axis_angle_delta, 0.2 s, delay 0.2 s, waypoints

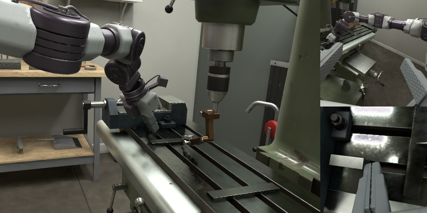R 636 -545 12, 49 -23 -84, -42 -91 0, 0. L 475 28 348, -30 -94 -16, -95 31 -2, 104. Camera -198 -878 306, 91 35 -24, 38 -92 7

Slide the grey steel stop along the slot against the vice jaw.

right position: 1.2 1.2 0.0; rotation: -0.09 -0.94 0.31 0.1
left position: 0.0 0.1 0.0; rotation: -0.93 -0.19 0.31 0.1
